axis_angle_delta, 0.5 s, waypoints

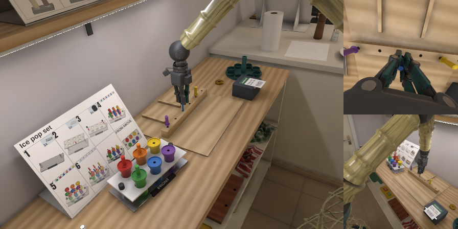R 805 -269 974, 1 0 -100, -40 -92 0, 8. Base. Camera 492 711 1616, 29 -76 -58, -95 -30 -8

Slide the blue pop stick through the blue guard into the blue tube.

position: 0.0 5.8 9.0; gripper: 0.0
base: 0.0 0.0 0.0
